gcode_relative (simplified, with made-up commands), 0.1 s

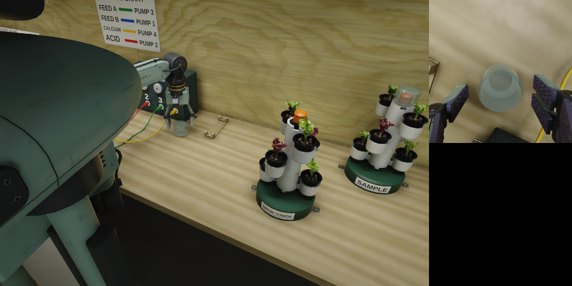R 804 94 54, 0 0 -100, -35 94 0, 82. Base. Camera -35 -355 606, 77 28 -57, 33 -94 -1

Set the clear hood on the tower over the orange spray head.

G91 G1 X0.1 Y0.1 Z-5.2
